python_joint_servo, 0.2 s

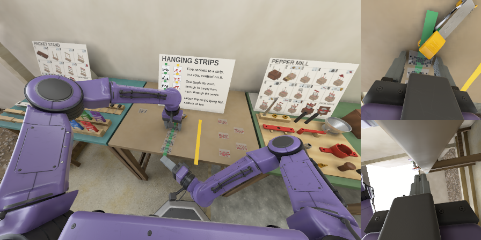R joints 76 24 50 127 -76 78 6, 340 95 762, 59 81 0, 0 0 -100, 1. L joints 115 18 53 90 -42 -76 70, 522 70 773, 0 0 -100, -15 -99 0, 62. Torso joints 594. Base. Camera 127 5 1306, 64 4 -76, 7 -100 0
right.servo_j([1.330, 0.420, 0.866, 2.212, -1.318, 1.366, 0.108])
right.gripper.move(0.001)
left.servo_j([2.015, 0.314, 0.925, 1.564, -0.727, -1.324, 1.224])
left.gripper.move(0.062)
torso.move(0.594)
base.move(0.000, 0.000, 0.000)

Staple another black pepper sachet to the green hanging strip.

right.gripper.move(0.000)
left.servo_j([2.036, 0.318, 0.934, 1.562, -0.700, -1.351, 1.216])
